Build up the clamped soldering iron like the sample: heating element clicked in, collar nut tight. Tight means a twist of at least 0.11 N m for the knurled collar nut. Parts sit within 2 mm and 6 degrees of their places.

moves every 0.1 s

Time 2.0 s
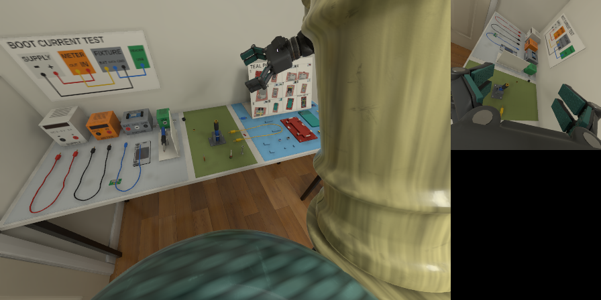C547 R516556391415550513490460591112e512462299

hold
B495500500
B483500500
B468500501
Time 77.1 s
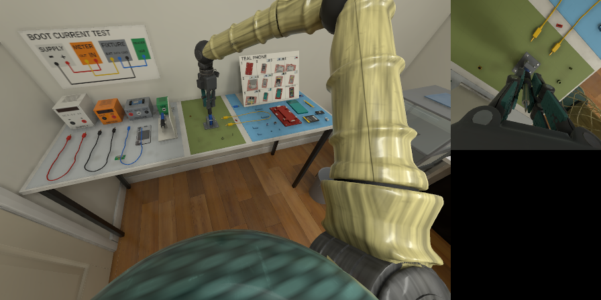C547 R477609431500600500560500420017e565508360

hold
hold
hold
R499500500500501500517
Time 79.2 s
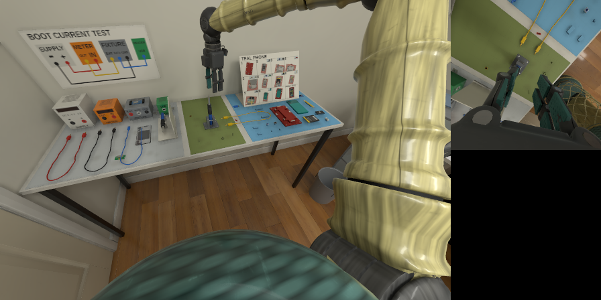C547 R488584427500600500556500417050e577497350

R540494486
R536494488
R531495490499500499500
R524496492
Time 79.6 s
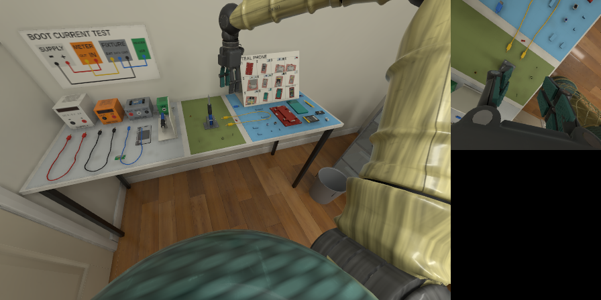C547 R504582422500600500556500417060e592495343

R513498495
R504499498
hold
hold
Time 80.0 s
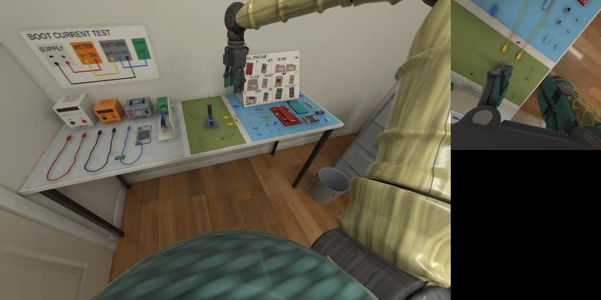C547 R508581421500600500556500417060e595495342

hold
hold
hold
hold
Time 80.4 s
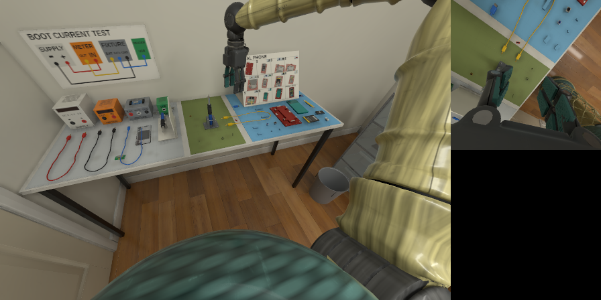C547 R508581421500600499556499417060e595495342

hold
hold
hold
hold
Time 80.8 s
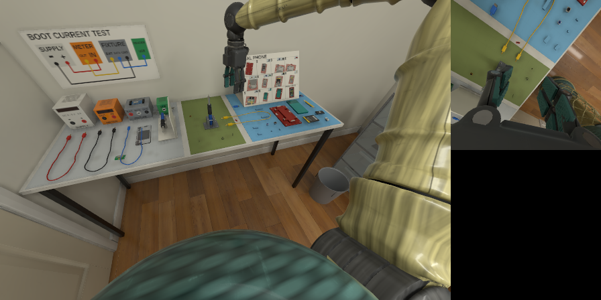C547 R508581421500600499556499417060e595495342

done
